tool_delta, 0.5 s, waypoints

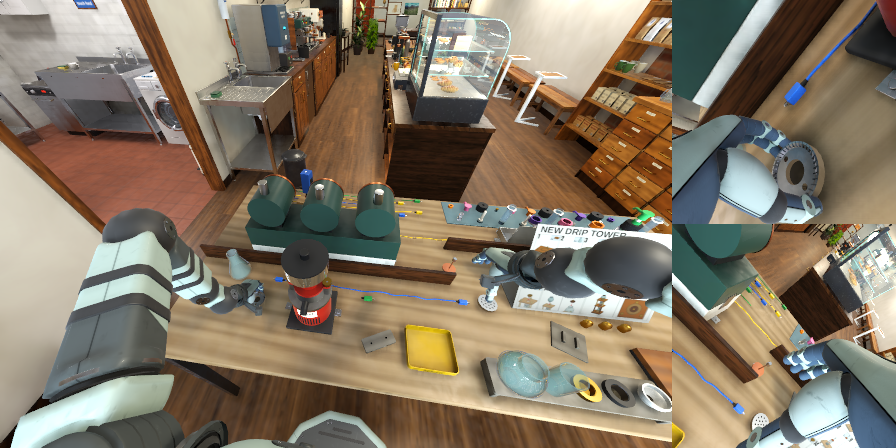R 335 454 279, 1 100 1, 17 -1 98, 81, tips 13 -10 103, 18 89 104, 3 90 105, -11 90 102. L -277 744 375, -1 100 -1, -9 -1 -100, 52, tips 13 -7 105, 20 -71 105, 5 -71 105, -8 -36 47. Base. Head 10 45. Camera 1563, 0 71 71, 100 0 0

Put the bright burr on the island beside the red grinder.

L500500508500500500485t501482498i499509499m500508498r500500500 B500500500
